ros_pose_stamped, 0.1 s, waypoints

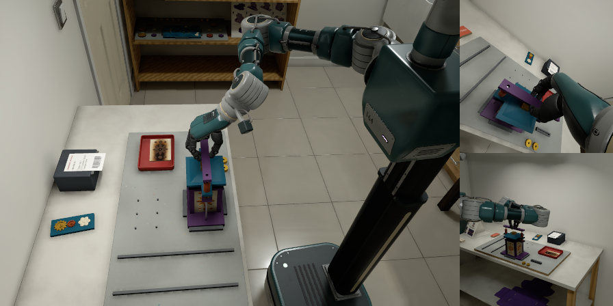R 505 -95 238, -1 1 -100, 99 -10 -1, 17, tips 15 30 124, 24 62 125, 6 62 125, -10 43 56, -22 42 51. Base. Camera 609 552 916, -18 -68 -71, -98 20 6
pose: {position: {x: 0.5046, y: -0.0952, z: 0.2377}, orientation: {x: -0.743, y: -0.669, z: 0.000, w: 0.008}}
gripper: {position: 0.0170}
thumb: {thumb_x: 0.0149, thumb_y: 0.0303, thumb_z: 0.1238}
index: {index_x: 0.0240, index_y: 0.0621, index_z: 0.1250}
middle: {middle_x: 0.0064, middle_y: 0.0625, middle_z: 0.1249}
ring: {ring_x: -0.0099, ring_y: 0.0431, ring_z: 0.0558}
little: {little_x: -0.0219, little_y: 0.0422, little_z: 0.0509}
base: {forward: 0.0000, left: 0.0000, turn_left: 0.000}

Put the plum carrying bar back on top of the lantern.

pose: {position: {x: 0.5047, y: -0.0951, z: 0.2340}, orientation: {x: -0.743, y: -0.670, z: 0.000, w: 0.008}}
gripper: {position: 0.0029}
thumb: {thumb_x: 0.0162, thumb_y: 0.0457, thumb_z: 0.1189}
index: {index_x: 0.0226, index_y: 0.0536, index_z: 0.1222}
middle: {middle_x: 0.0054, middle_y: 0.0537, middle_z: 0.1211}
ring: {ring_x: -0.0100, ring_y: 0.0434, ring_z: 0.0556}
little: {little_x: -0.0216, little_y: 0.0422, little_z: 0.0508}
base: {forward: 0.0001, left: 0.0001, turn_left: 0.000}
